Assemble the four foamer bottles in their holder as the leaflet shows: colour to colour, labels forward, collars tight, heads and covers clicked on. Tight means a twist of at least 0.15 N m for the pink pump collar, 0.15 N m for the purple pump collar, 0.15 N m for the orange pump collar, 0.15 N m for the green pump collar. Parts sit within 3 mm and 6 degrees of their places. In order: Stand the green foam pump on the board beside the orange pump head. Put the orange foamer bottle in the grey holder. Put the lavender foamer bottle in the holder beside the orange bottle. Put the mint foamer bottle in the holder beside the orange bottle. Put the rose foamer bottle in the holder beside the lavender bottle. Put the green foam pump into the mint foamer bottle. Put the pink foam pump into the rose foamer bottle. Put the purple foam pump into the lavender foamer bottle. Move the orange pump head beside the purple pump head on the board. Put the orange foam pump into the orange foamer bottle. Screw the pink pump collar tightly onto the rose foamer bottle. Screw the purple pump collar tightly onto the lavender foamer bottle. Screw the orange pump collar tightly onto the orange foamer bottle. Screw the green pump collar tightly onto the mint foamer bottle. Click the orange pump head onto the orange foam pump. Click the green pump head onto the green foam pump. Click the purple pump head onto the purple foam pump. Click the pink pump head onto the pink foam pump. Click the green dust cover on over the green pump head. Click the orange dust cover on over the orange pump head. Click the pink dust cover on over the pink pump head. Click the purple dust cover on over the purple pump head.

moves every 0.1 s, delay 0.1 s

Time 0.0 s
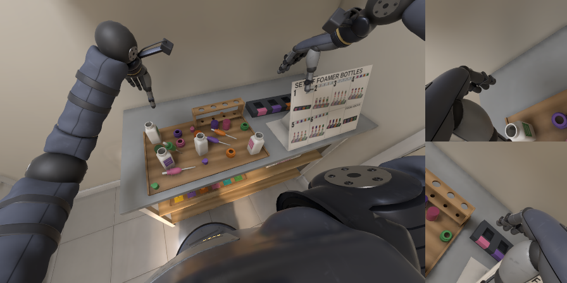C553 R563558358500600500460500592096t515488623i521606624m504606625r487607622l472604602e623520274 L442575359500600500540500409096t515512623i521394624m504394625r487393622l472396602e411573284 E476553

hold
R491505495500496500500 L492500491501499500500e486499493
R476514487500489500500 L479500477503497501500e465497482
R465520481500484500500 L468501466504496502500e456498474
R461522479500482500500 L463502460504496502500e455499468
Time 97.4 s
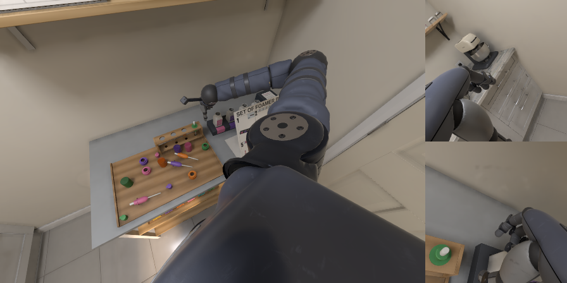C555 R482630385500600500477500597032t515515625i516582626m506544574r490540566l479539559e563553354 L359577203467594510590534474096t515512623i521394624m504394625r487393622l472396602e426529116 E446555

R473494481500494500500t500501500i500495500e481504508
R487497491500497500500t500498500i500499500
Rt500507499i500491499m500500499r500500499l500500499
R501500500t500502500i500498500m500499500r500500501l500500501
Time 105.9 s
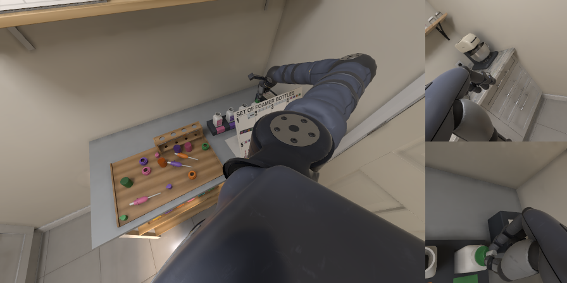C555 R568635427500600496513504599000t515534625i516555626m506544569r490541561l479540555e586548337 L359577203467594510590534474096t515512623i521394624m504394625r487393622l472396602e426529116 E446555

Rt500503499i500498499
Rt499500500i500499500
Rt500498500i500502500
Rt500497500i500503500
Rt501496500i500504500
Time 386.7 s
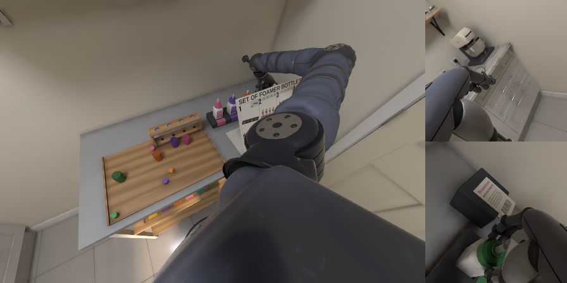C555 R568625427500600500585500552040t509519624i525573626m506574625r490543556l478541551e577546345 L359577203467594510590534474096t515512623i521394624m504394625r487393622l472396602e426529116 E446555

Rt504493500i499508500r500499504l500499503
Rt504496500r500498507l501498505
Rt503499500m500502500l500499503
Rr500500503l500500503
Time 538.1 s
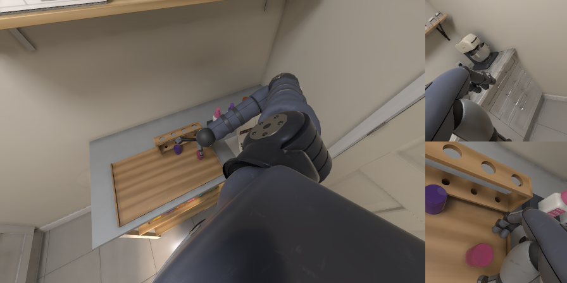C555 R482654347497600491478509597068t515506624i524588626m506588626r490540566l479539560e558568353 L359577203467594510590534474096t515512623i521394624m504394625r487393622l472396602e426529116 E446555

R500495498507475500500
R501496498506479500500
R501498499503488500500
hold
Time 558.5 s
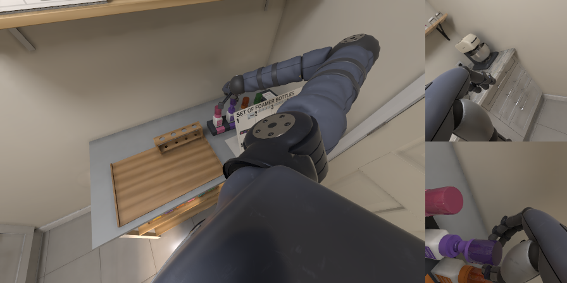C555 R527621408545582535439500579032t515522624i524569625m506568625r490543556l478541551e582540341 L359577203467594510590534474096t515512623i521394624m504394625r487393622l472396602e426529116 E446555

Rt502520495m500492497
Rt502522494i499489497
R499501500i499488497m499491497
R499503500501500501500m500491497
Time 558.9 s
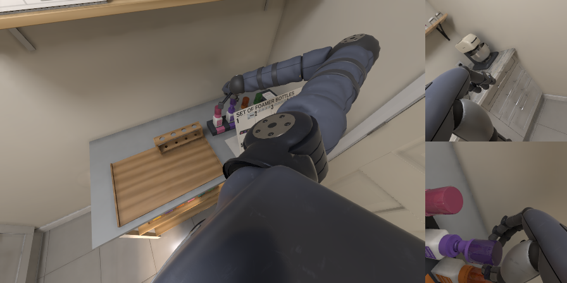C555 R526621408545582535439500579032t515522624i524569625m506568625r490543556l478541551e582540341 L359577203467594510590534474096t515512623i521394624m504394625r487393622l472396602e426529116 E446555

R499505500502500501500
R499506500502500501500
R500506500
R500506500501500500500
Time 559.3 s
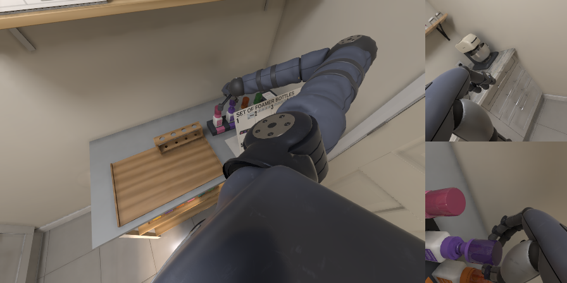C555 R526623408544582537439497579031t515522624i524569625m507568625r490543556l478541551e581541341 L359577203467594510590534474096t515512623i521394624m504394625r487393622l472396602e426529116 E446555

R500505499502500500500
R500505499502500501500
R500506499
R501506499501500501500
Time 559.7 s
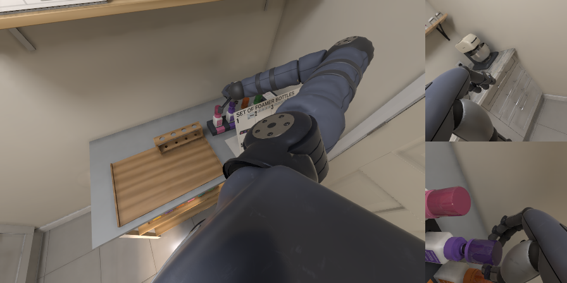C555 R526625408543582538439495579031t515522624i524569625m507568625r490543556l478541551e581541342 L359577203467594510590534474096t515512623i521394624m504394625r487393622l472396602e426529116 E446555

R501505500502500501500
R501505500502500501500
R501506499502500500500
R500506498502500500500
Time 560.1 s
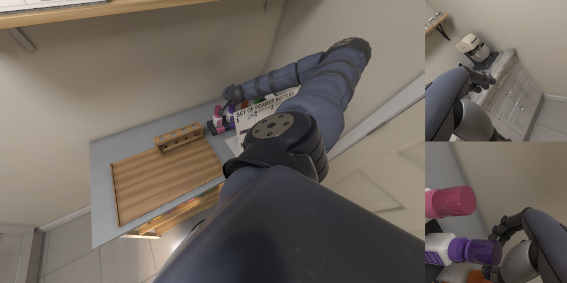C555 R526628408542581540439492579031t515522624i524569625m507568625r490543556l478541551e580542342 L359577203467594510590534474096t515512623i521394624m504394625r487393622l472396602e426529116 E446555

R500505499
R500504500501500501500
R500503501
R500502501500500500500
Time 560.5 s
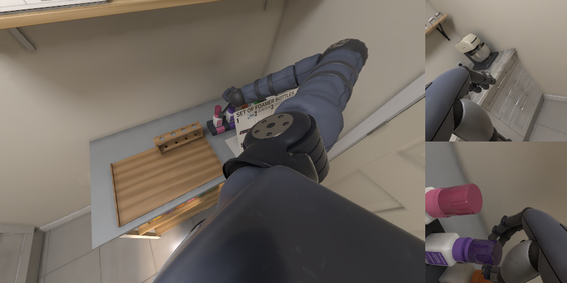C555 R526630408542581542439490579031t515522624i524569625m507568625r490543556l478541551e580543343 L359577203467594510590534474096t515512623i521394624m504394625r487393622l472396602e426529116 E446555

hold
R498500501
R498500501
R499500502499500500500
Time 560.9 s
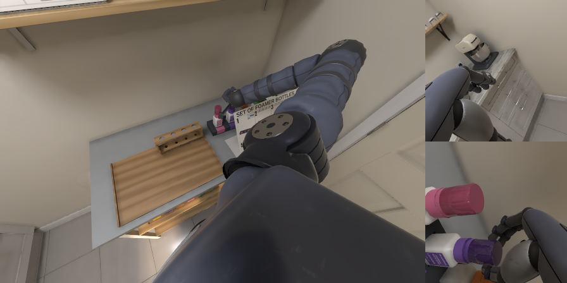C555 R526631408542581542439490579031t515522624i524569625m507568625r490543556l478541551e579544343 L359577203467594510590534474096t515512623i521394624m504394625r487393622l472396602e426529116 E446555

R500500502498500499500
R500501502496500498500
R499501502495500498500
R499500502496500498500
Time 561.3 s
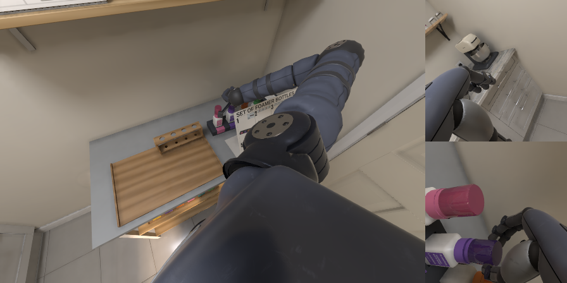C555 R526631409543582538439495579031t515522624i524569625m507568625r490543556l478541551e579544344 L359577203467594510590534474096t515512623i521394624m504394625r487393622l472396602e426529116 E446555

R499501501497500499500
R500501500498500499500
R500501499
hold
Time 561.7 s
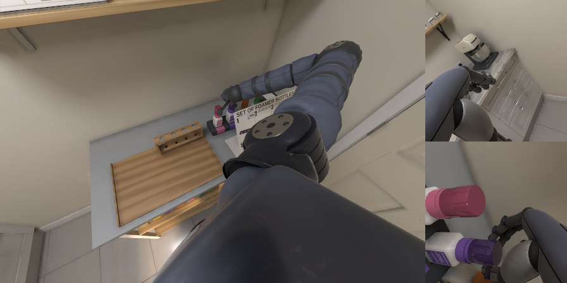C555 R526631409545582535439499579031t515522624i524569625m507568625r490543556l478541551e578544344 L359577203467594510590534474096t515512623i521394624m504394625r487393622l472396602e426529116 E446555

R500500500
hold
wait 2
R500502500
R500503500
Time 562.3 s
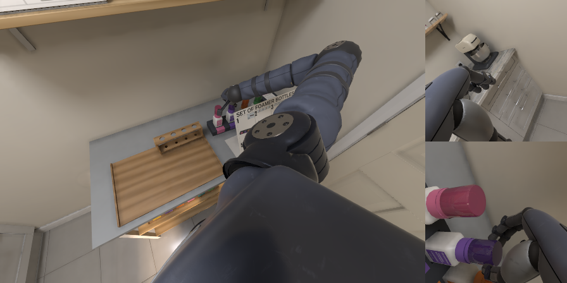C555 R526632409545582535439499579031t514522624i524569625m507568625r490543556l478541551e578544344 L359577203467594510590534474096t515512623i521394624m504394625r487393622l472396602e426529116 E446555

R500504500
R500505500t504523494i498487497m499490497
Rt504525493
hold
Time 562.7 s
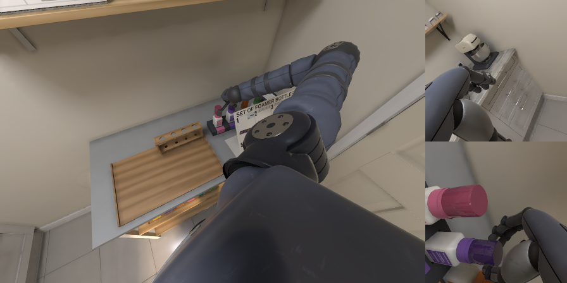C555 R526632410545582536439499579031t513522624i524569625m506568625r490543556l478541551e578545345 L359577203467594510590534474096t515512623i521394624m504394625r487393622l472396602e426529116 E446555

Rt505524494
hold
R500501501500500500500
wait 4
R500500501
hold
hold
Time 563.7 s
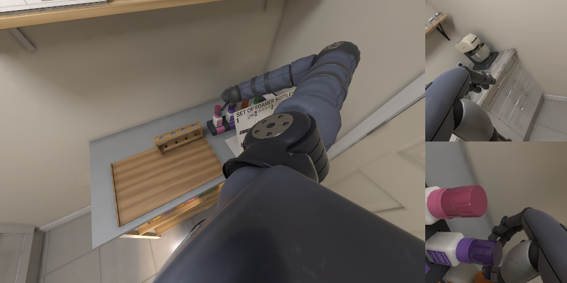C555 R525632410545582536439499579031t514522624i524569626m506568625r490543556l478541551e578545345 L359577203467594510590534474096t515512623i521394624m504394625r487393622l472396602e426529116 E446555

R500501500
R500500500
hold
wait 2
Rt504520495i498489497m500491497
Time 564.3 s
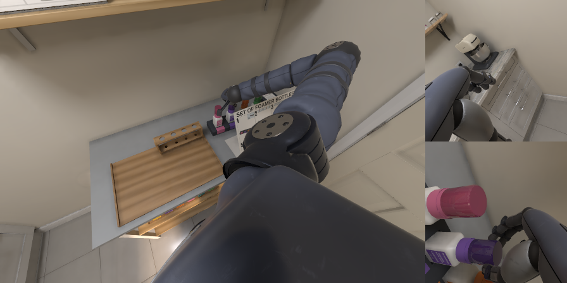C555 R525632410545582535439499579031t514522624i524569626m506568626r490543556l478541551e578545345 L359577203467594510590534474096t515512623i521394624m504394625r487393622l472396602e426529116 E446555

R500502500t501508499i499495499m500496499
R501504500t500499500i500501500m500501500
R501504499499500500500t500498500i500502500m500502500
R501504500t501498500i500503500m500503500
Rt501497500i500504500m500504500
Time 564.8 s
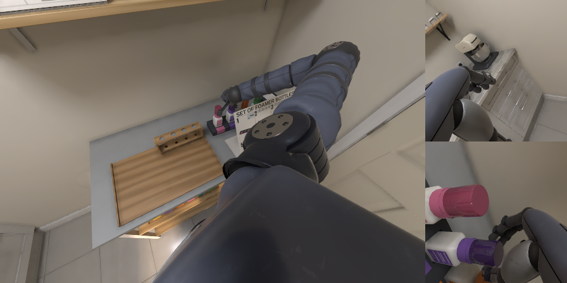C555 R526633409545582535439500579036t514520624i524572626m506570626r490543556l478541551e578545345 L359577203467594510590534474096t515512623i521394624m504394625r487393622l472396602e426529116 E446555

Rt501491500i500510500m500511500r500499504l500500502
Rl500499503
Rt500495500r500498507l501498506
Rt500499500
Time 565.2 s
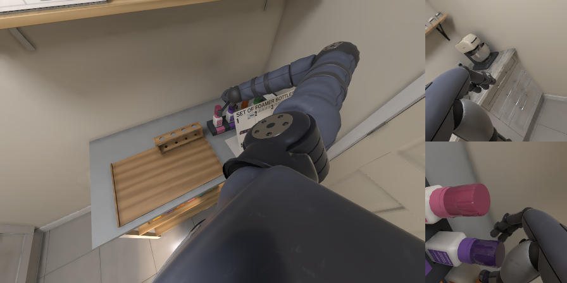C555 R526633409545582535439500579054t515512624i524581626m506581626r490541560l478540554e578545345 L359577203467594510590534474096t515512623i521394624m504394625r487393622l472396602e426529116 E446555

Rr499501503l500500503
Rr500500502l500500502
Rr500500502l500500502
hold
R500498499r500499501
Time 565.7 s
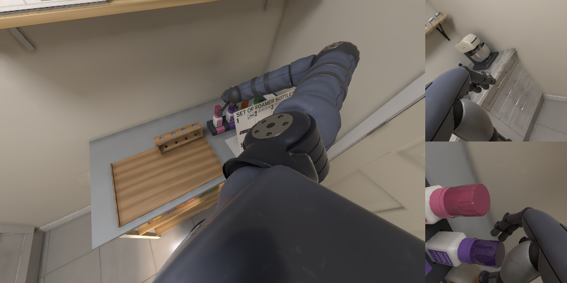C555 R526633409545582535439500579055t515512624i524581626m506581626r490541564l479539558e578545345 L359577203467594510590534474096t515512623i521394624m504394625r487393622l472396602e426529116 E446555

R499488496r500499501l500500501
R499475491
R498467482
R498466473
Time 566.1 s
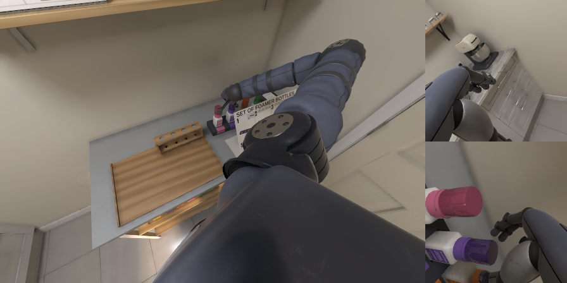C555 R525626406545582535439500579055t515512624i524581626m506581626r490540566l478539560e581540341 L359577203467594510590534474096t515512623i521394624m504394625r487393622l472396602e426529116 E446555

R497467469
R497468468500500500500
R497471470
R498474473
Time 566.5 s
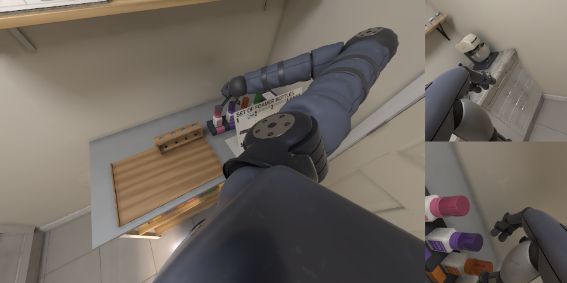C555 R524611393545582535439499579055t515512624i524581626m506581626r490540566l478539560e587533335 L359577203467594510590534474096t515512623i521394624m504394625r487393622l472396602e426529116 E446555

R499484483
R499495494
hold
R500501501
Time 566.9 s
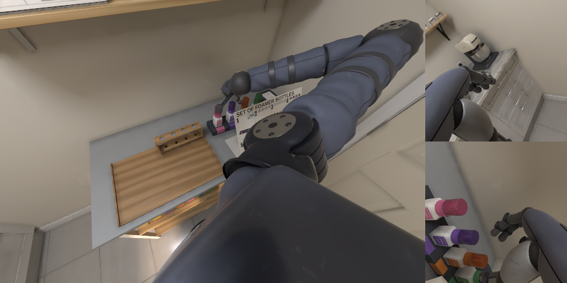C555 R523605387545582535439499579055t515512624i524581626m506581626r490540566l478539560e588532333 L359577203467594510590534474096t515512623i521394624m504394625r487393622l472396602e426529116 E446555

hold
hold
hold
hold
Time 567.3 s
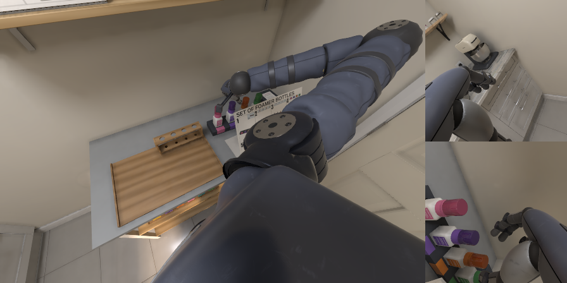C555 R524606387545582535439499579055t515512624i524581626m506581626r490540566l478539560e588532332 L359577203467594510590534474096t515512623i521394624m504394625r487393622l472396602e426529116 E446555

hold
hold
hold
hold
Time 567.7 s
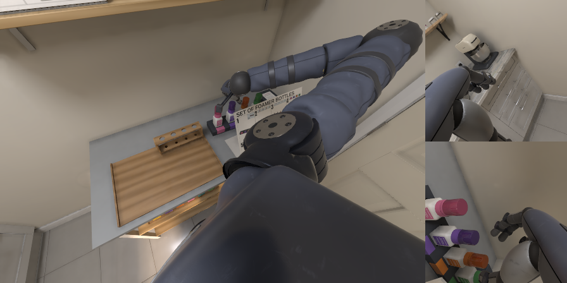C555 R524606387545582535439500579055t515512624i524581626m506581626r490540566l478539560e588532332 L359577203467594510590534474096t515512623i521394624m504394625r487393622l472396602e426529116 E446555

hold
hold
hold
hold
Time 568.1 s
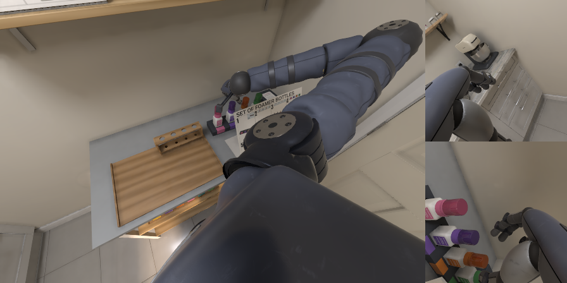C555 R524606387545582535439499579055t515512624i524581626m506581626r490540566l478539560e588532332 L359577203467594510590534474096t515512623i521394624m504394625r487393622l472396602e426529116 E446555

hold
hold
hold
hold
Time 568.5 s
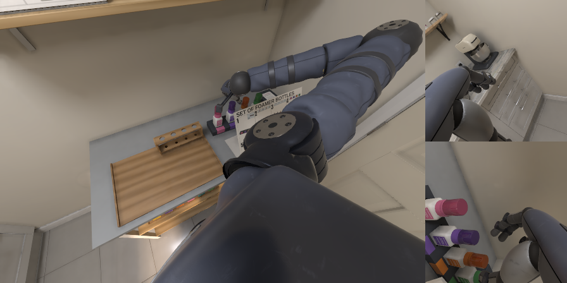C555 R524606387545582535439500579055t515512624i524581626m506581626r490540566l478539560e588532332 L359577203467594510590534474096t515512623i521394624m504394625r487393622l472396602e426529116 E446555

done
